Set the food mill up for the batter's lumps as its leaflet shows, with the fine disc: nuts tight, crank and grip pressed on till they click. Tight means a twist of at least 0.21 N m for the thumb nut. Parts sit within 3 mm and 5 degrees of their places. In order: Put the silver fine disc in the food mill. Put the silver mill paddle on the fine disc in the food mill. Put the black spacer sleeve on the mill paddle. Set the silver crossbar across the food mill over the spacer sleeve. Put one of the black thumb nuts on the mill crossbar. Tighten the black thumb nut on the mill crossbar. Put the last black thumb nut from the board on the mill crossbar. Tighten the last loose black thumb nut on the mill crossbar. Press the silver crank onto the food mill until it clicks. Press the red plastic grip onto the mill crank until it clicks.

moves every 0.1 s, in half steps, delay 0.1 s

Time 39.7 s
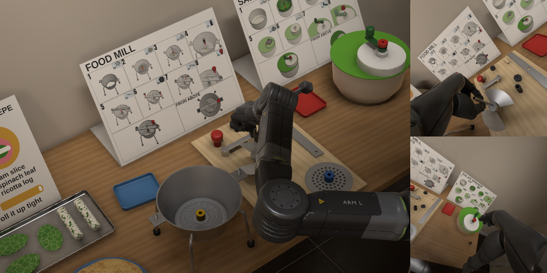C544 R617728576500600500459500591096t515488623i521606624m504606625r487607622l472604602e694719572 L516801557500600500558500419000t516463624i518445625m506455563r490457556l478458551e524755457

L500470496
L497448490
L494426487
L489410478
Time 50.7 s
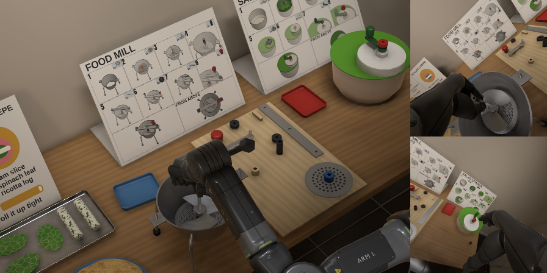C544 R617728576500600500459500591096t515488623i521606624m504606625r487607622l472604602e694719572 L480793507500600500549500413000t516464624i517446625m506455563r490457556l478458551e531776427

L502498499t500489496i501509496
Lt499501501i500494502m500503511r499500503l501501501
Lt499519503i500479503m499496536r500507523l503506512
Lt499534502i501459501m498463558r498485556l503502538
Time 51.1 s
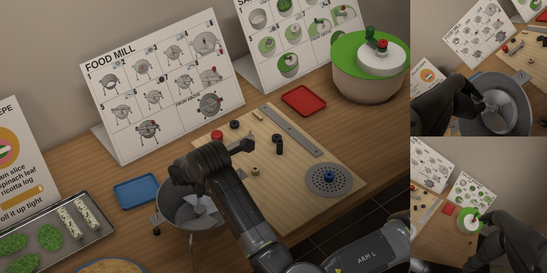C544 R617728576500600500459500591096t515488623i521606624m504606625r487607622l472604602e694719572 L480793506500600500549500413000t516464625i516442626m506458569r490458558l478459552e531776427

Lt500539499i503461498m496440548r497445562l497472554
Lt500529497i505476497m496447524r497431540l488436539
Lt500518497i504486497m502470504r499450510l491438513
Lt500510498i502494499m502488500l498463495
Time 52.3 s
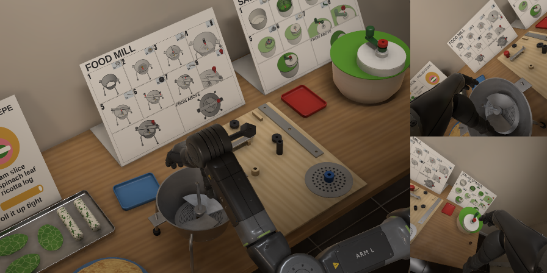C544 R617728576500600500459500591096t515488623i521606624m504606625r487607622l472604602e694719572 L481781508500600500549500413096t515510624i521397625m504394626r487395621l473400604e529773430

L518480517t500490500i500510500m500510500r500510500l500504502
L520488521t500490500i500510500m500511500r500507500l500504502
L522492524500502500500t500490500i500510500m500511500r500510500l500508503
L524496528t500489500i500511500m500512500r500512500l500510503
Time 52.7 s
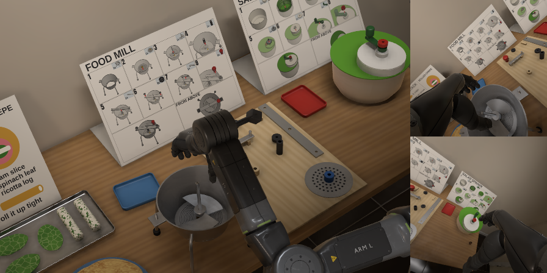C544 R617728576500600500459500591096t515488623i521606624m504606625r487607622l472604602e694719572 L485778512500600500549500413074t515497625i521409626m504407626r487406621l473405607e528770433

L526500528t500489500i500510500m500512500r500513500l500510502
L528502530t500490500i500510500m500512500r500512500l500511500
L535506542501502502500t500491500i500510500m500512500r500511500l500511500
L549514557t500493500i500506500m500505500r500505500l500504500
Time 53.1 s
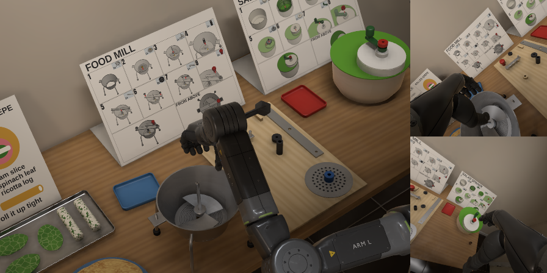C544 R617728576500600500459500591096t515488623i521606624m504606625r487607622l472604602e694719572 L490778519500600500548500412048t515485625i521422626m504422626r487421621l473419609e527768435

L559524570500502500500t500498500i500504500m500504500r500504500l500504500
L563530577500504500500t500501500e494478529
L565538580t500496499i500504499m500503499e495476534
L564544576502502499500t500498500i500500499m499501500e493476539
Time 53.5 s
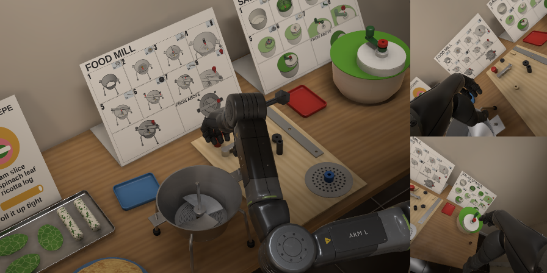C544 R617728576500600500459500591096t515488623i521606624m504606625r487607622l472604602e694719572 L502784534499600500546500411039t515481625i521428626m505427626r487427621l473425609e526765440

L563550574502502499500e493480542
L561548573i500498500e493480546
L560550572500504500500e494478555
L560550572
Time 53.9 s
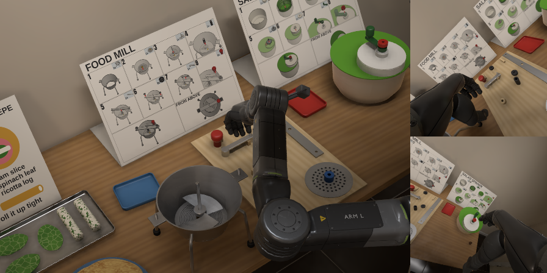C544 R617728576500600500459500591096t515488623i521606624m504606625r487607622l472604602e694719572 L515796551500600500545500411036t515479625i521428625m504428626r487427621l473425609e524760450

L562552572
L560552572503502501500
L557552568503504501500
L551550561
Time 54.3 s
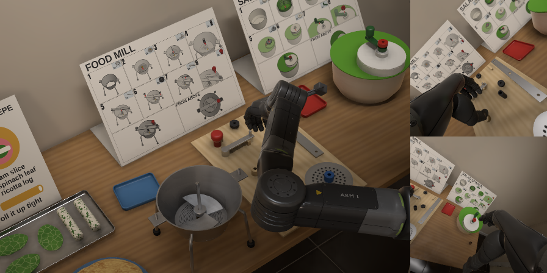C544 R617728576500600500459500591096t515488623i521606624m504606625r487607622l472604602e694719572 L527807567500600500543500410036t515479625i521427625m504428626r487427621l473425609e523756465

L536540541e503498552
L519528519e504498526
L508514505
L504504500500500500500
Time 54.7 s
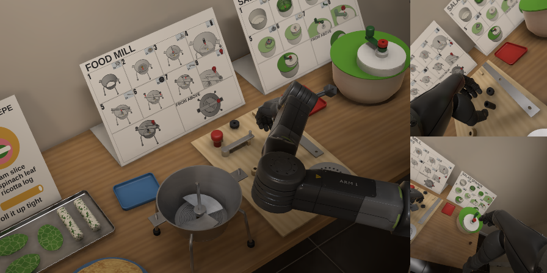C544 R617728576500600500459500591096t515488623i521606624m504606625r487607622l472604602e694719572 L533816575500600500542500409036t515479625i521427625m504428626r487427621l473425609e524756476

hold
hold
L502508499t500498500m500501500r500501500l500501500
L502520499t500495499r500502500l500502500
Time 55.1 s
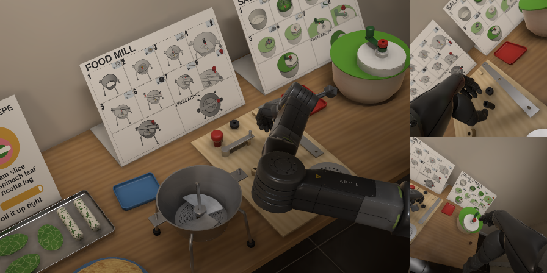C544 R617728576500600500459500591096t515488623i521606624m504606625r487607622l472604602e694718572 L534817575500600500542500409036t515479625i521427625m504428626r487427621l473425609e524756477

L502532499t500491498i500503500m501503499
L502534499t500499500i500499501m500501500
L502530499i500502500
L502522499
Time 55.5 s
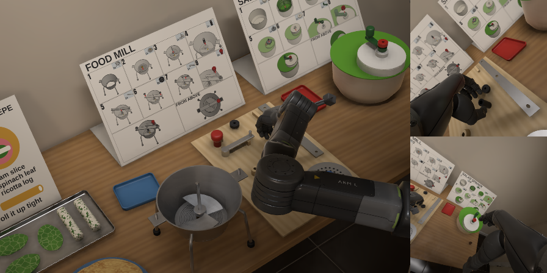C544 R617728576500600500459500591096t515488623i521606624m504606625r487607622l472604602e694719572 L534824575500600500542500409030t515474624i521428626m504430625r487429621l472427609e524759477

L502512499
hold
hold
Lt500497500i500502500m500503500r500502500l500503500
Lt500495500i500504500m500506500r500505500l500505500
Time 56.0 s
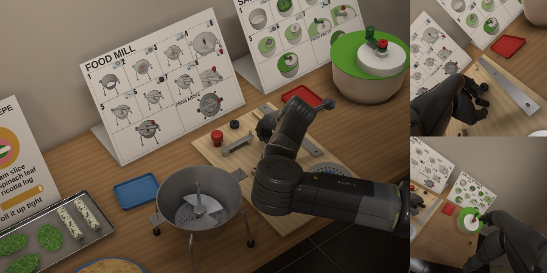C544 R617728576500600500459500591096t515488623i521606624m504606625r487607622l472604602e694719572 L533827575500600500542500409031t515476625i521430625m504429626r487429621l472427609e524760478

Lt500495500l500505500
Lt500495500i500504500m500506500r500505500l500505500
Lt500495500i500504500m500506500r500504500l500505500
Li500504500m500506500r500504500l500505500
